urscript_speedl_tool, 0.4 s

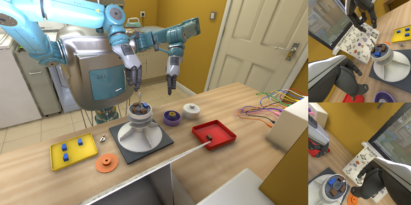R -63 258 490, 0 100 -1, 53 0 -85, 18, tips 15 24 124, 15 70 125, 7 43 74. L 81 320 584, 0 100 0, 5 0 100, 18, tips 15 -24 124, 15 -70 126, 6 -44 74. Base. Camera 1328, 2 56 83, 100 -4 0

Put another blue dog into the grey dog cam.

speedl(in_tool([-0.200, -0.022, 0.098, -0.01, 0.01, -0.04]), a=5) # right
rq_move(209) # right
set_thumb([0.000, 0.000, 0.000]) # right
set_index([0.000, 0.000, 0.000]) # right
set_middle([0.000, 0.000, 0.000]) # right
speedl(in_tool([0.102, -0.145, -0.006, 0.00, 0.00, 0.89]), a=5) # left
rq_move(209) # left
set_thumb([0.000, 0.000, 0.000]) # left
set_index([0.000, 0.000, 0.000]) # left
set_middle([0.000, 0.000, 0.000]) # left
set_base([0.000, 0.000, 0.000])
